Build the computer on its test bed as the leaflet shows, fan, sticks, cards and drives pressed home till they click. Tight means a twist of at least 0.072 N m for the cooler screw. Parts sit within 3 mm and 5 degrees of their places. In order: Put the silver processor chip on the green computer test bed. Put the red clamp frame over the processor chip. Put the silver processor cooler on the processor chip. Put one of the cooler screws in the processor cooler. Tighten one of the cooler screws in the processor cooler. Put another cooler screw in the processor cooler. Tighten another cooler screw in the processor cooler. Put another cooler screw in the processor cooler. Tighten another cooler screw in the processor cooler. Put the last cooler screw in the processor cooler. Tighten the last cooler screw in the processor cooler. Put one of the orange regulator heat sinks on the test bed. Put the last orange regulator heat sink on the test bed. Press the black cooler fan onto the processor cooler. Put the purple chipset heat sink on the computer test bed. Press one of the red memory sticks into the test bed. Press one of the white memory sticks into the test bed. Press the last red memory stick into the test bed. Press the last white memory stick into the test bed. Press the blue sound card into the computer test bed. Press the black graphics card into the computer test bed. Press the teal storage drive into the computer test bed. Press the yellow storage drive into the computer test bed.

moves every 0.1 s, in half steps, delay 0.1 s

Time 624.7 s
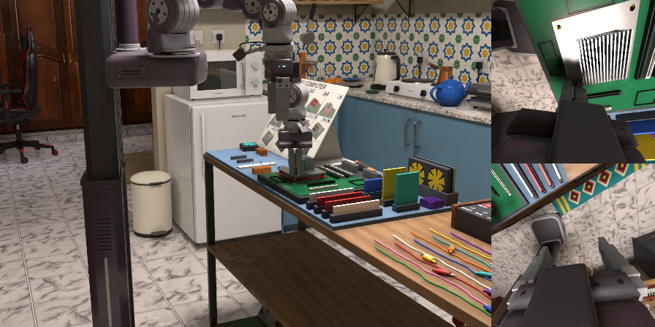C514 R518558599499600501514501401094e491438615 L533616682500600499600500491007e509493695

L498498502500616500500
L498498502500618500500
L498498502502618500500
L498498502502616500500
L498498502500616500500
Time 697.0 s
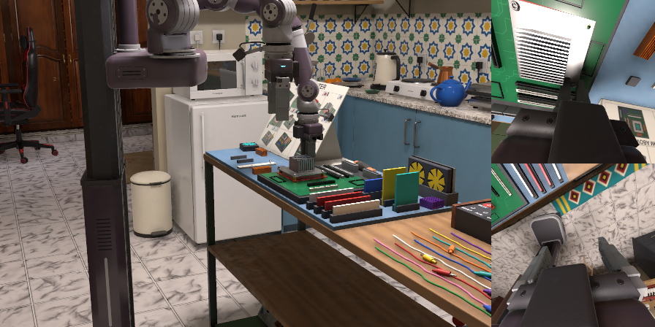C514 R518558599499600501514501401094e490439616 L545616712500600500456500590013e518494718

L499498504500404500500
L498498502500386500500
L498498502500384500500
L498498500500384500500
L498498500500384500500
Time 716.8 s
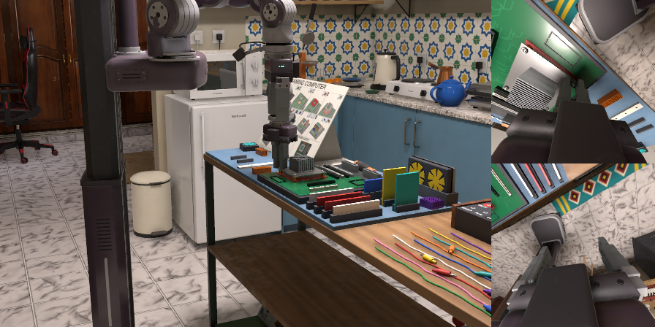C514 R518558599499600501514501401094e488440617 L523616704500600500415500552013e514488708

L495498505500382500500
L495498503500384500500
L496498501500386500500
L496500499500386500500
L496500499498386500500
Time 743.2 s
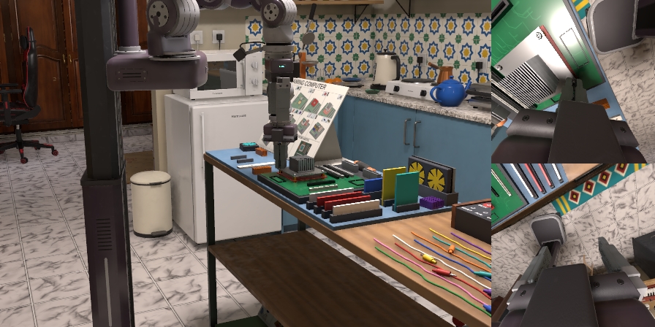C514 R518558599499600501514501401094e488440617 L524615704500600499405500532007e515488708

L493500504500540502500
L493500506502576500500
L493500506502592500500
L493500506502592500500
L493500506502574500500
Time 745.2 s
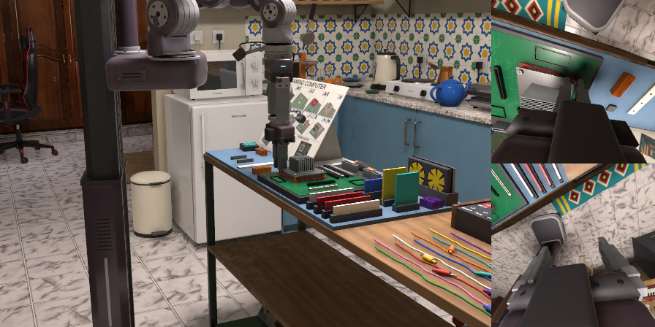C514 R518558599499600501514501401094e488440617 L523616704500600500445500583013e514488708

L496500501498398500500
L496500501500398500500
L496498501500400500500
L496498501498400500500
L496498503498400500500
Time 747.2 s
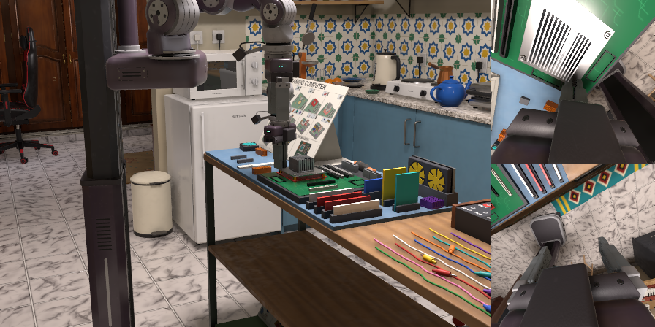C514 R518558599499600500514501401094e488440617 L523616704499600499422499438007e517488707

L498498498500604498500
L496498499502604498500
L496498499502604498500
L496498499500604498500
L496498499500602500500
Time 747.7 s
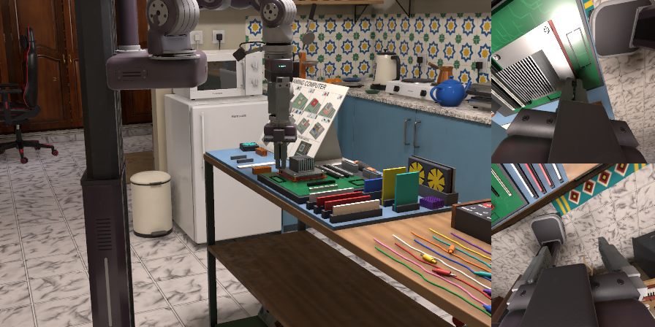C514 R518558599499600501514501401094e488440617 L523616704500600500404500528007e515488707

L494498499500602500500
L494498499500600500500
L494498501500580500500
L494498501500556500500
L492498502500530500500
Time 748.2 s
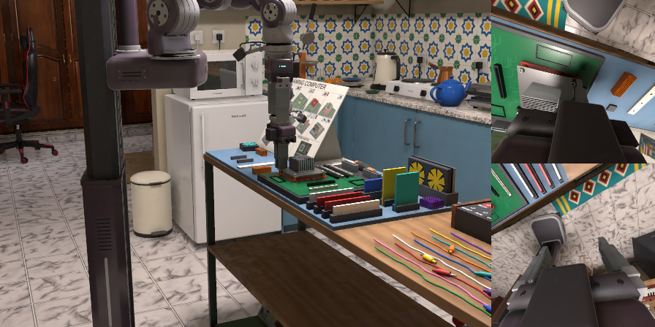C514 R518558599499600501514501401094e488440617 L524616703500600500455500589007e515488707

hold
hold
L492498502500500500510
L492498502500500500506
hold
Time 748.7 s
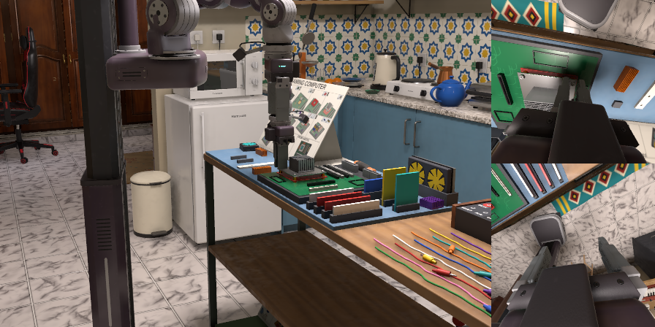C514 R518558599499600501514501401094e488440617 L523616703500600500463500593016e515488707

hold
L498500502
hold
hold
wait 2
L496498503500458500500
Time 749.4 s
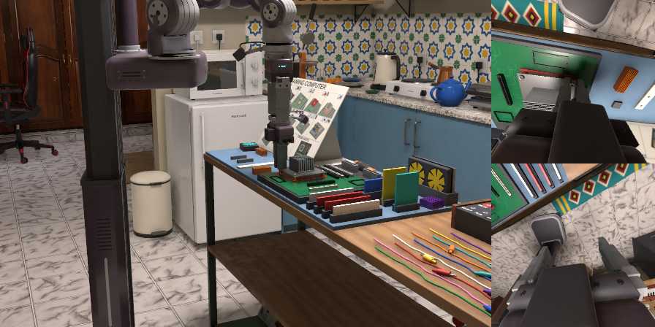C514 R518558599499600501514501401094e488440617 L523616703500600500463500593013e515488707

L496498503498416500500
L496498501498400500500
L496498501498400500500
L496500501500400500500
L496500503500400500500
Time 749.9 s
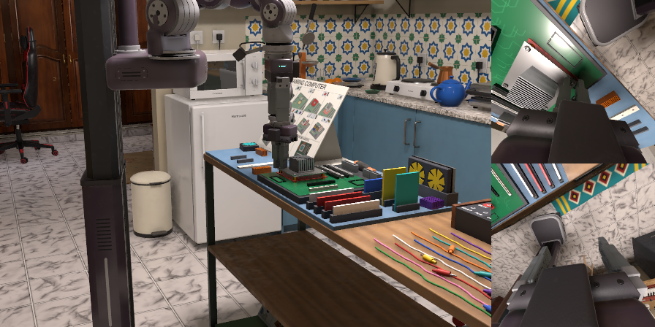C514 R518558599499600501514501401094e488440617 L523615703500600499413500549013e515488707

L496498503498400500500
L496498501498400500500
L496500501498400500500
L496498501498400500500
L496498503498400500500
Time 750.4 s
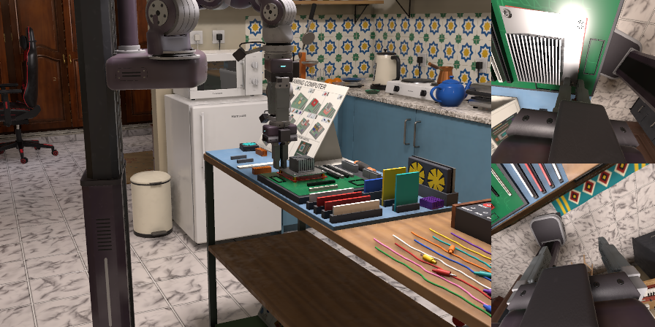C514 R518558599499600501514501401094e488440617 L523616703500600499410500457013e515488707

L496500503500404502500
L498500500500422502500
L498498500498448500487
L498498500498474498500
hold
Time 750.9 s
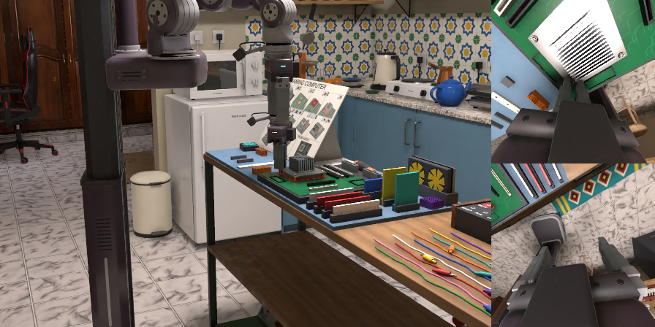C514 R518558599499600501514501401094e488440617 L523616703500600500465500406013e516488707

L498498500500500500500
L498498500500508500500
L498498502500542500500
L498498502500580500500
L498498502500598498500
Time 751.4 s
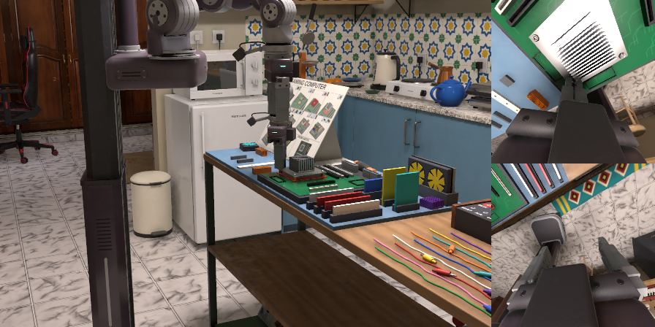C514 R518558599499600501514501401094e488440617 L523616703500600500457500410006e516488707

L498498500500602498500
L498498500500600498500
L498498500500602500500
L498498500502602500500
L496498501502600500500
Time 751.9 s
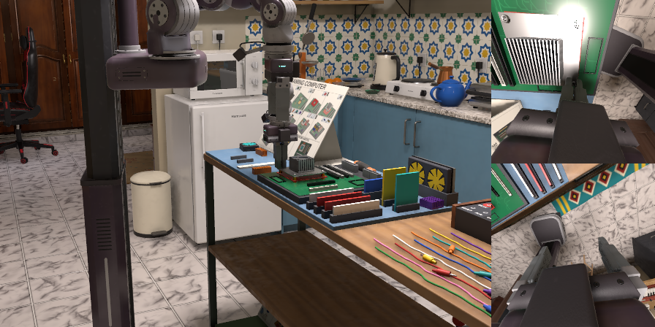C514 R518558599499600500514501401094e488440617 L523616704500600499402499481007e516488707

L496498501500600498500
L496498501500600498500
L496498501500600500500
L496498501502598500500
L496498501502578500500
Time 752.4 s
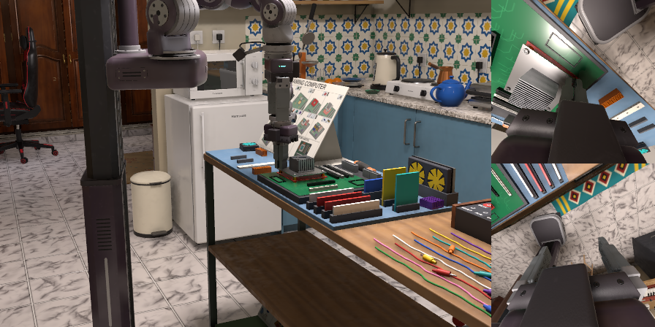C514 R518558599499600501514501401094e488440617 L524616703499600499428500569007e516488707

L496498503500552500500
L496498503498528500500
hold
hold
L495498503
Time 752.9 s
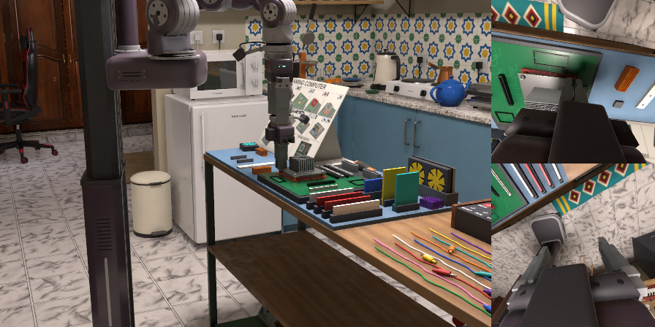C514 R518558599499600501514501401094e488440617 L523616703499600500464500593007e516488707

hold
hold
L495498503500498500510
L495498503500498500506
hold
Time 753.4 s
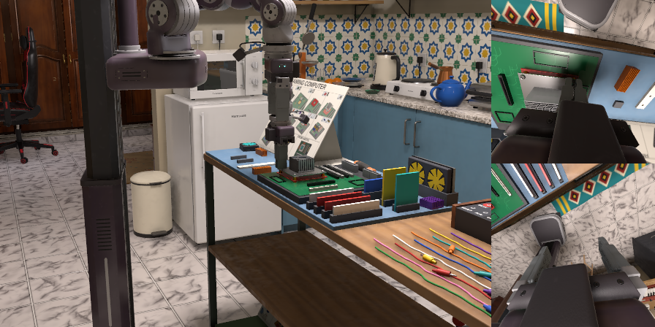C514 R518558599499600501514501401094e488440617 L523616703499600500464500593015e515488707

hold
hold
hold
L496500501500454500500
L496500501500406500500
L496498501500388500500
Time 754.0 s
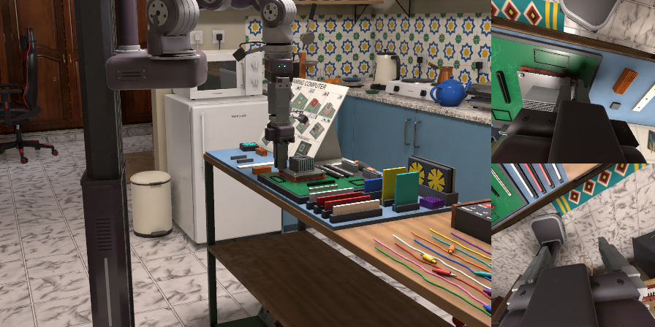C514 R518558599499600501514501401094e488440617 L523616703499600500451500587012e515488707

L496498503498388500500
L496498503498386500500
L496498503500388500500
L496500501500388500500
L496500501500388500500
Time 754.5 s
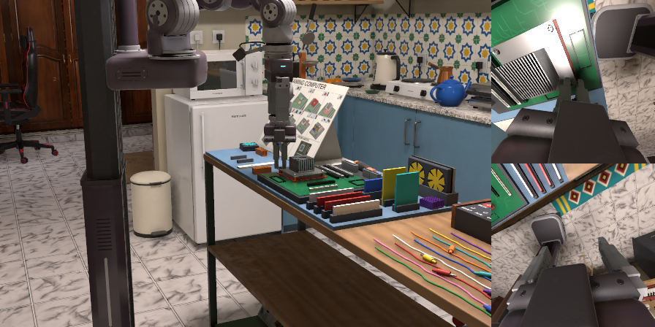C514 R518558599499600501514501401094e488440617 L523616703500600500400500500012e515488707

L496498501498386500500
L494498501498388500500
L496500503498388500500
L496500503498388500500
L496498501498388500500
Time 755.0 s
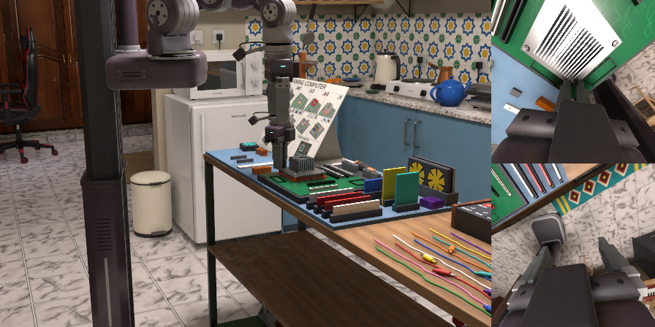C514 R518558599499600501514501401094e488440617 L523616703500600500451500413012e516488707

Re498500500 L496498501498388502500e507498496
L498498500498388502500
Re498500500 L498500502498388500500e508500500
L498498502498388498500e507502503
L498498500498392498500e507500503
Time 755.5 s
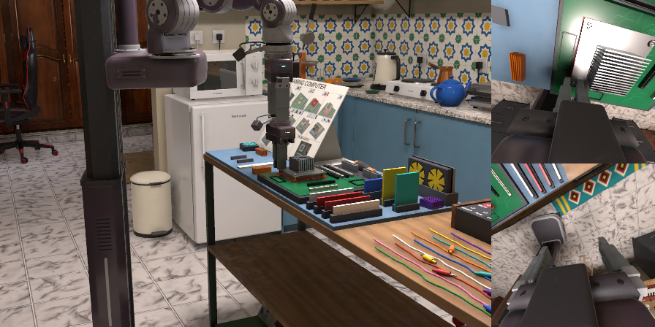C514 R518558599499600501514501401094e488441617 L523616704500600501553501415012e516488706

L498498500498414500500e504502501
L500498502498442500487e507500503
L498498502498470498500e506500501
Re505498497 Le506500499
Le506500501
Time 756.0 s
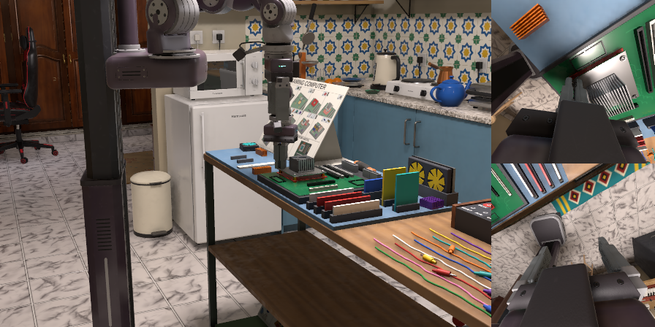C514 R518558599499600501514501401094e488441617 L524616703499600501595501468007e516488706

L496498503498508500500e507500503
L496498503498548498500e506500501
L496498503498590498500e506500499
L496498503498612498500
L496498503498616500500
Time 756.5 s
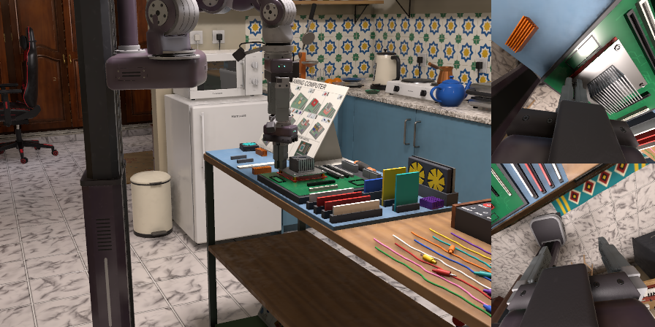C514 R518558599499600501514501401094e489440617 L523616703500600500579501439007e516488706

L496498503500614500500
L496498503500614500500
L498498502500614500500
L498498502500614500500
L498498502500612498500
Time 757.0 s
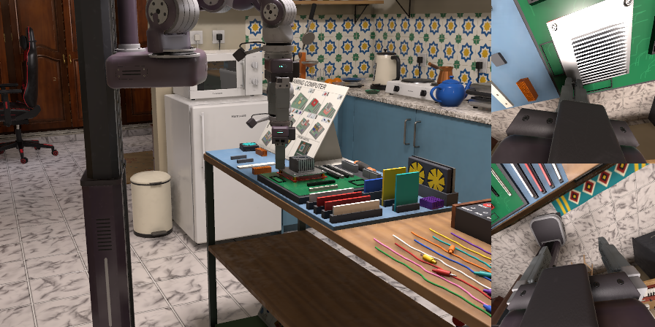C514 R518558599499600501514501401094e489440617 L523616703499600500484499401007e516488707

L500498500500612498500
L500498500502614498500
L498498500502614498500
L498498500502614500500
L498498502502614500500
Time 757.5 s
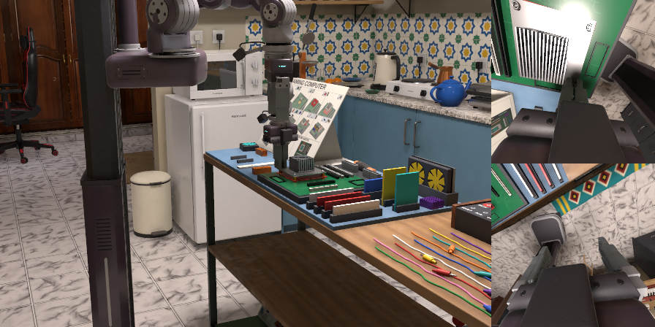C514 R518558599499600501514501401094e489440617 L523616703500600499406500465007e515488707

L498498502500614500500
L498498502500614500500
L498498502500612498500
L498498500500610498500
L498498500502586498500
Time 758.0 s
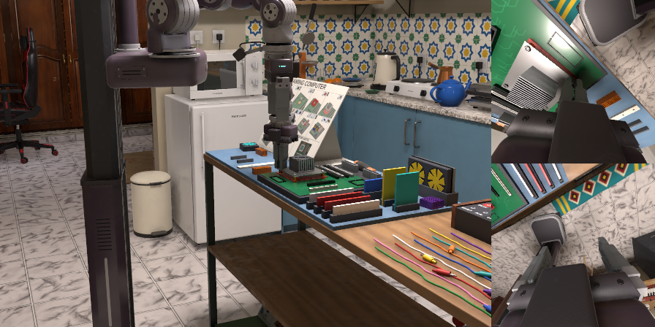C514 R518558599499600501514501401094e489440617 L523616703499600499424500565007e515488707

L498498502502560500500
L498498502500532500500
hold
hold
hold
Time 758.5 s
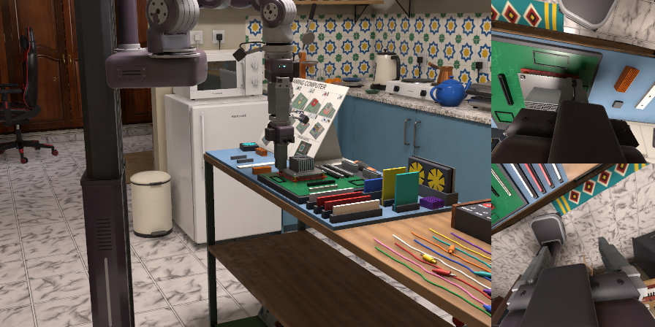C514 R518558599499600501514501401094e489440617 L523616703499600500463500593007e515488707

L498498502500500500510
L498498502500500500506
hold
hold
hold
hold
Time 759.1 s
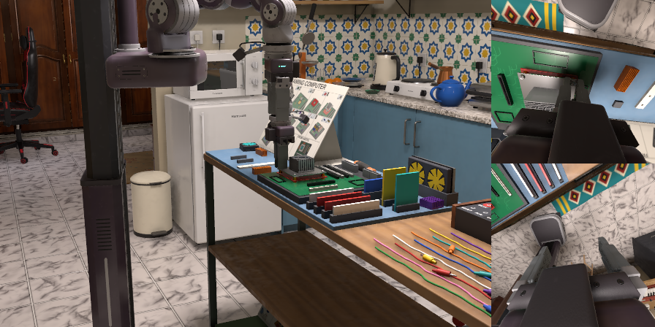C514 R518558599499600501514501401094e489440617 L523616703499600500464500593013e515488707

L496500501500452500500
L494500501500406500500
L494498501498388500500
L496498501498386500500
L495500503500388500500
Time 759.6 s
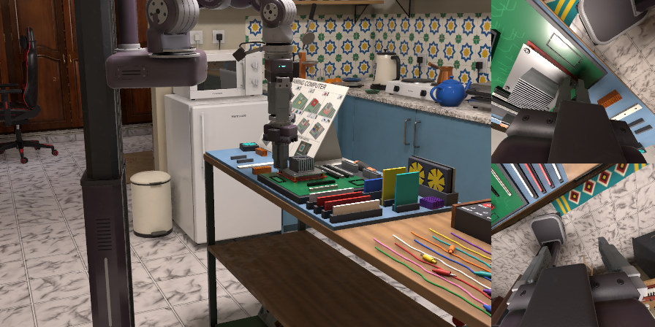C514 R518558599499600501514501401094e489440617 L523616703499600499414500551013e515488707

L495500503500388500500
L496498501500388500500
L496498501498388500500
L496498501498388500500
L496498503500388500500
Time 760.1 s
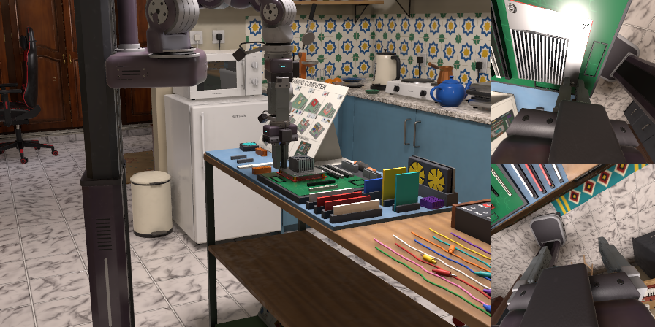C514 R518558599499600501514501401094e489440617 L523616703500600499414499449013e515488707

L495500503500388500500
L496500501498388500500
L496498501498386500500
L496498503498386502500
L496498503498388500500
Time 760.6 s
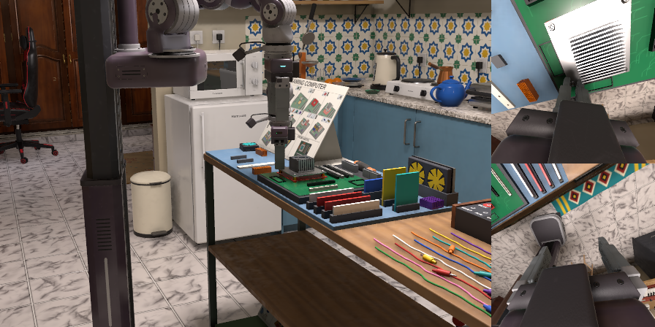C514 R518558599499600501514501401094e489440617 L523616703500600500503500400013e515488707

L494500501498388500500
L498500500498388500500
L500498500498392500500
L500498502498414500500
L500498502500440500487
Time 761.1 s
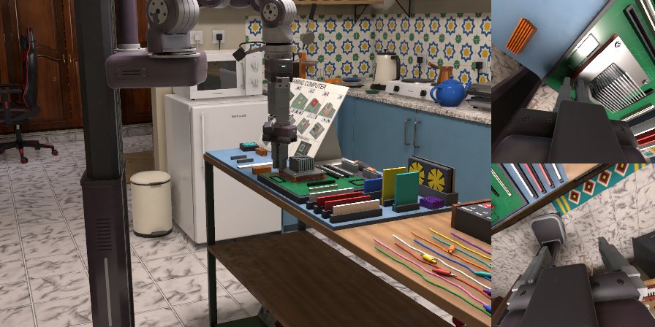C514 R518558599499600501514501401094e489440617 L523616703499600500587500450013e515488707

L500498502500470500500
L495498503500490500500e517498494
Re495504503 Le515498495
L496500501498510500500e507500496
L496500503498550498500
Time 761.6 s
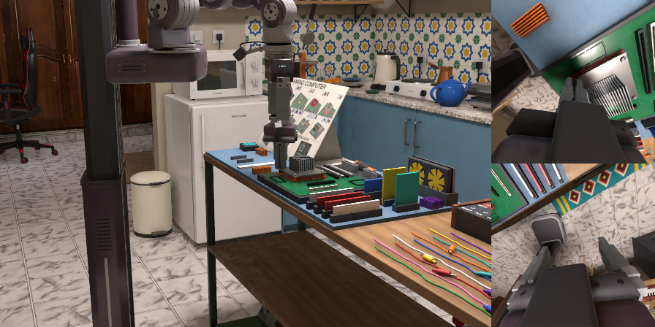C514 R518558599499600501514501401094e489440617 L523616703499600501595501469007e516488706

L496500503498592498500
L496500501500612500500
L496500503500614500500
L496498503500614500500
L498498502500616500500
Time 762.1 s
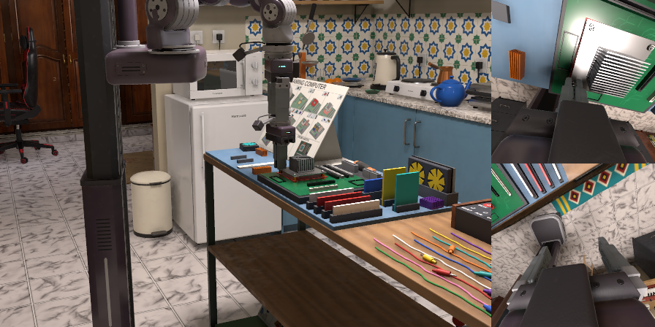C514 R518558599499600501514501401094e488441617 L523616703500600500538500407007e515488707

L498498502500616500500
L498498500500616500500
L500498500500614500500
L500500500500612500500
L498498500500612498500
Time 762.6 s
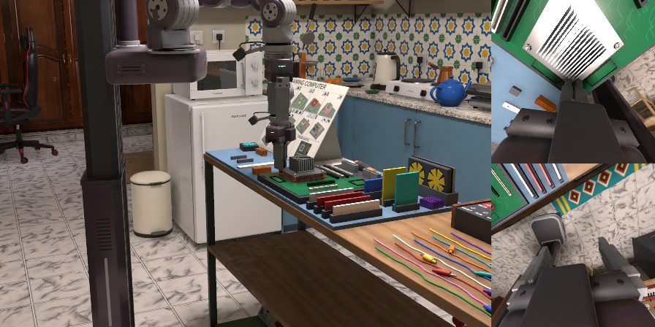C514 R518558599499600501514501401094e488441617 L523616704499600500437500422007e516488707

L498498500500614498500
L498498500500616500500
L498498500502614500500
L498500502502612500500
L498500502500612498500
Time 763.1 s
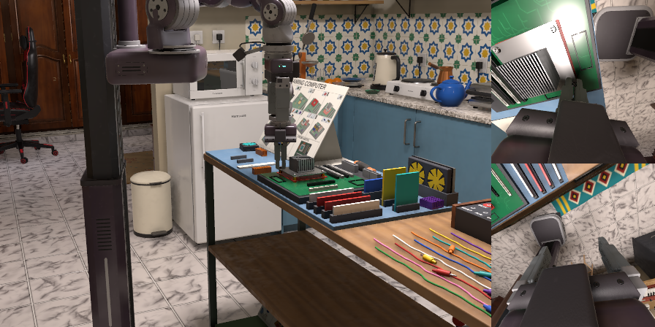C514 R518558599499600501514501401094e488441617 L523616703499600500402499518007e515488707

L498498502500612498500
L498498502502610500500
L500498502502590500500
L500500500500562500500
L498500500500530498500
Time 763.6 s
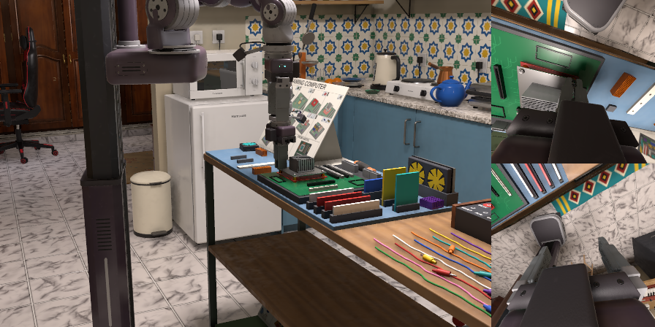C514 R518558599499600501514501401094e488441617 L523616703499600500456500590007e515488707

L498500500500510498500
hold
hold
L498500500498498500510
L498500500498498500506
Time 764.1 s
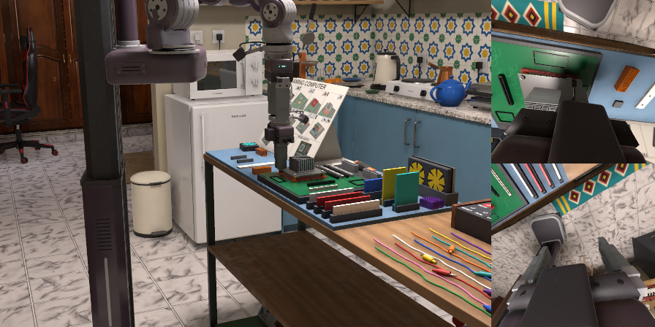C514 R518558599499600501514501401094e488441617 L523616703500600500464500593012e515488707

hold
L498498502500500500500
hold
L496498503
hold
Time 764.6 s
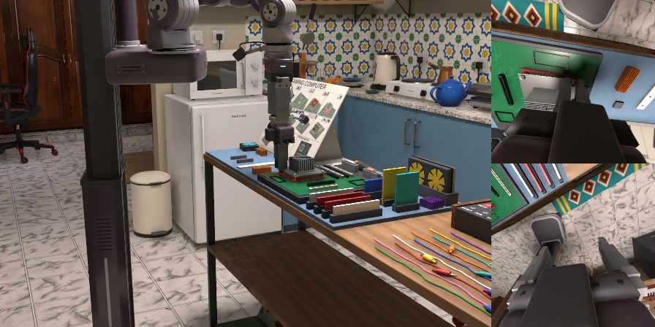C514 R518558599499600501514501401094e488441617 L523616703500600499463500593013e515489707

hold
hold
L498482500
L496464501
L496454503
L495450505500498500500
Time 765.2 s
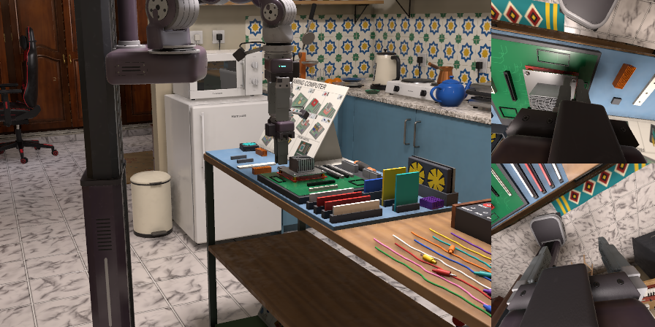C514 R518558599499600501514501401094e488441617 L523611703500600499463501593013e515485707

L490450512500484500500
L484458524502466500540
L479476535502450500540
L475494540500440500540
L474506542498436500525
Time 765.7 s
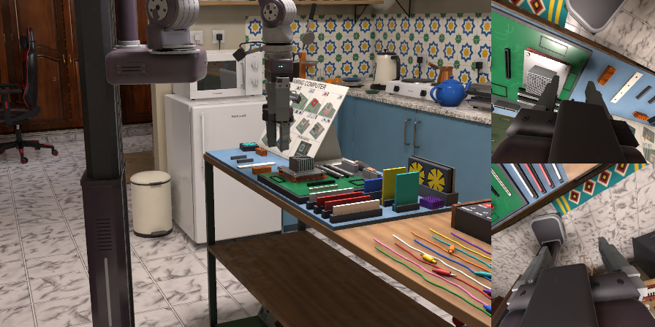C514 R518558599499600501514501401094e488441617 L521601708501600500439500579064e512474710

L476512542498436500500
L476516542500436500500
L478518541500438500500
L478520541500436500500
L478520541500436500500
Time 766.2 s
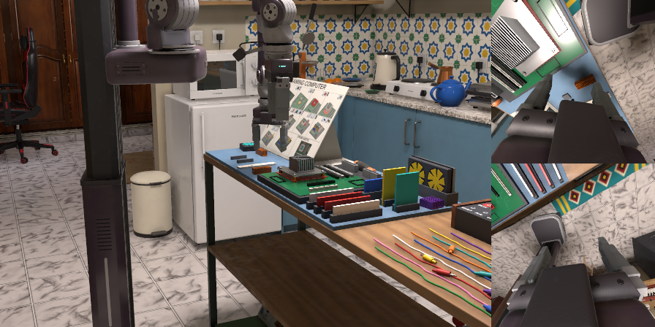C514 R518558599499600501514501401094e488441617 L515605719500600500405500530078e507477720

L476518542500438500500
L476518542500438500500
L479516537500442500500
L482514532500452500500
L487508519500470500500
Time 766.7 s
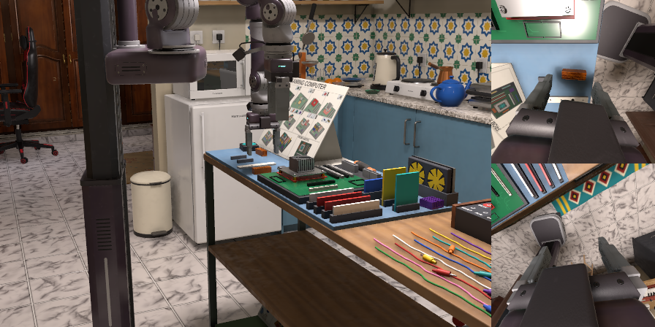C514 R518558599499600501514501401094e488441617 L510610729500600500403500474078e501483729

L495502507
hold
hold
hold
hold
Re491506506 L497518496
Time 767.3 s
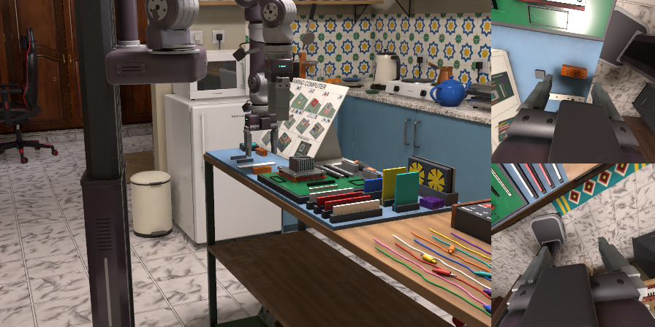C514 R518558599499600501514501401094e488441617 L509611731500600500406500465078e500484732

L497538495
L497546495
L501540496
L500538498
L498532500
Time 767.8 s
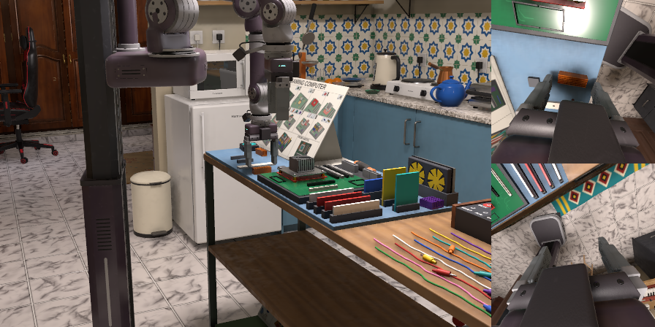C514 R518558599500600500514501401094e487441618 L509620730500600500406500466078e501493730

L498518500
hold
hold
L498498500502500500494
hold
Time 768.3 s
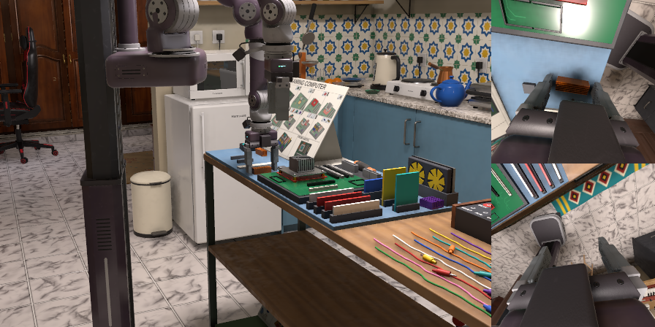C514 R518558599499600501514501401094e487441618 L509625729500600500406500466078e501498730

L498500500500500500494
L498500502
L498498502500500498494
hold
L498498500500500500494
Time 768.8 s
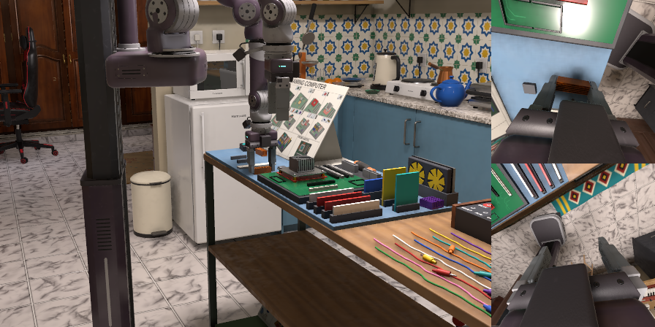C514 R518558599499600501514501401094e487441618 L509625730500600501406500466060e500498730

hold
L498500500500500500494
hold
L498498500
hold
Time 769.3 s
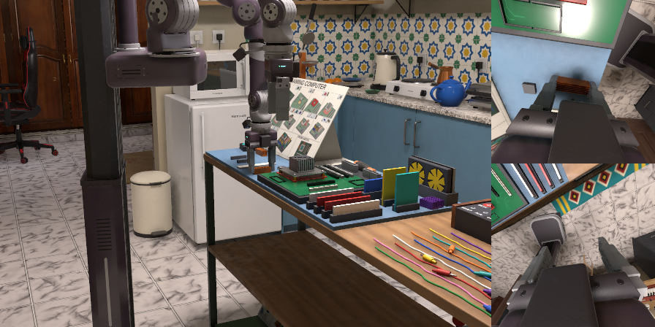C514 R518558599499600501514501401094e487441618 L509625730500600501406500466059e500498730

hold
L498486500
L498470498500496500500
L501454485498482500500
L504446471498466500500
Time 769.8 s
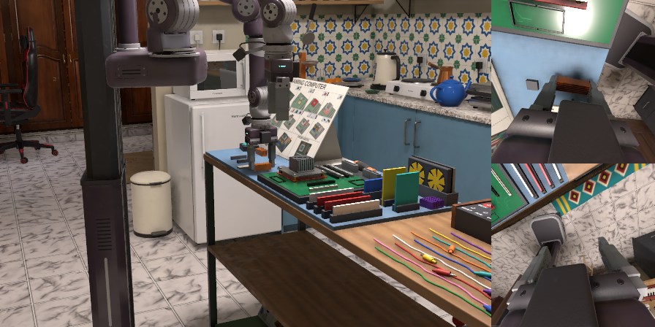C514 R518558599499600501514501401094e487441618 L509621729500600501407500463059e499495730

L509452455500450500500
L513466442498436500500
L514480438498428500500
L514488438498428500500
L514490438498428500500
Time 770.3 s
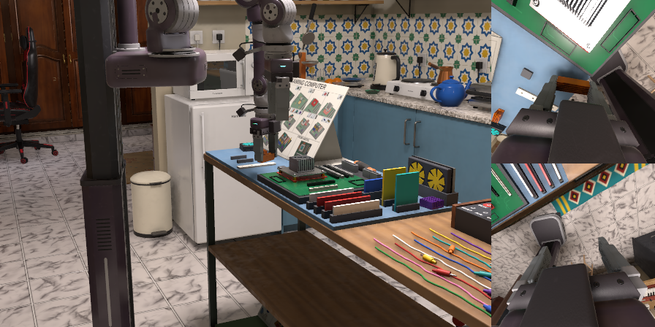C514 R518558599499600500514501401094e487441618 L513611716500600501439501421059e503484719

L512492438498428500500
Re498500500 L512494438498428500500e528496445
L512496438498428498500e516498450
L512500438498428498500e499504455
Re502500498 L512506440498432500500e490514461
